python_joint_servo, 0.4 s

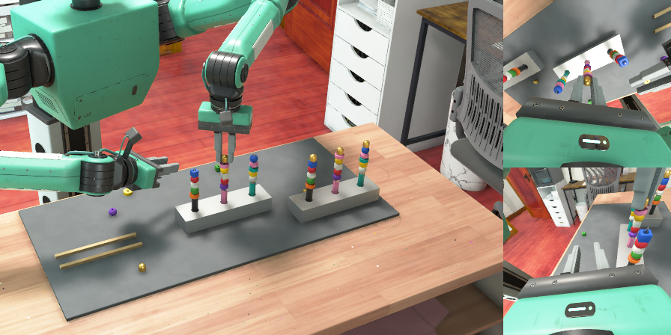R joints 88 61 -97 115 -24 40 -79, 505 -107 123, -6 95 -31, 100 7 1, 27. L joints 117 9 -109 79 -62 81 11, 615 -34 169, 2 -1 -100, -80 -60 -1, 15. Torso joints 676. Camera 1613 -985 1035, -58 60 -54, 70 71 4
right.servo_j([1.543, 1.059, -1.687, 2.002, -0.427, 0.698, -1.383])
right.gripper.move(0.027)
left.servo_j([2.036, 0.154, -1.896, 1.380, -1.085, 1.421, 0.196])
left.gripper.move(0.015)
torso.move(0.676)

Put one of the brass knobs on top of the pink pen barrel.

right.servo_j([1.476, 1.086, -1.705, 2.146, -0.432, 0.283, -1.352])
left.servo_j([1.953, 0.173, -1.787, 1.363, -1.171, 1.494, -0.677])
left.gripper.move(0.012)
